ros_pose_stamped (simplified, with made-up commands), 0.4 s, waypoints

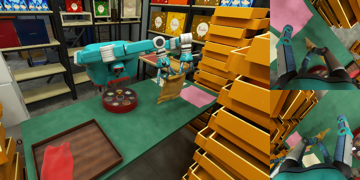R 585 65 260, 38 11 -92, -92 -7 -38, 0, tips 0 3 120, 76 0 122, 0 15 119, -83 0 119. L 587 261 256, 29 1 -96, 96 3 29, 0, tips 0 -3 120, 75 0 122, 0 -14 120, -75 0 122. Base. Camera 1097 -560 648, -68 52 -52, 59 81 4
right_pose: {position: {x: 0.5850, y: 0.0646, z: 0.2604}, orientation: {x: -0.724, y: 0.660, z: -0.103, w: 0.172}}
right_gripper: {position: 0.0000}
right_thumb: {thumb_x: 0.0000, thumb_y: 0.0028, thumb_z: 0.1198}
right_index: {index_x: 0.0757, index_y: 0.0000, index_z: 0.1220}
right_middle: {middle_x: 0.0000, middle_y: 0.0150, middle_z: 0.1195}
right_ring: {ring_x: -0.0826, ring_y: 0.0000, ring_z: 0.1191}
left_pose: {position: {x: 0.5865, y: 0.2607, z: 0.2556}, orientation: {x: 0.688, y: 0.710, z: 0.105, w: 0.102}}
left_gripper: {position: 0.0000}
left_thumb: {thumb_x: 0.0000, thumb_y: -0.0027, thumb_z: 0.1199}
left_index: {index_x: 0.0752, index_y: 0.0000, index_z: 0.1218}
left_middle: {middle_x: 0.0000, middle_y: -0.0137, middle_z: 0.1203}
left_ring: {ring_x: -0.0752, ring_y: 0.0000, ring_z: 0.1219}
base: {forward: 0.0000, left: 0.0000, turn_left: 0.000}

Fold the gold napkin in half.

right_pose: {position: {x: 0.5851, y: 0.0645, z: 0.2604}, orientation: {x: -0.724, y: 0.660, z: -0.103, w: 0.172}}
right_thumb: {thumb_x: 0.0000, thumb_y: 0.0224, thumb_z: 0.1023}
right_index: {index_x: 0.0754, index_y: 0.0000, index_z: 0.1221}
right_middle: {middle_x: 0.0000, middle_y: -0.0138, middle_z: 0.0990}
right_ring: {ring_x: -0.0844, ring_y: 0.0000, ring_z: 0.1176}
left_thumb: {thumb_x: 0.0000, thumb_y: -0.0227, thumb_z: 0.1019}
left_index: {index_x: 0.0759, index_y: 0.0000, index_z: 0.1217}
left_middle: {middle_x: 0.0000, middle_y: 0.0167, middle_z: 0.0974}
left_ring: {ring_x: -0.0753, ring_y: 0.0000, ring_z: 0.1218}
base: {forward: 0.0002, left: 0.0000, turn_left: 0.000}
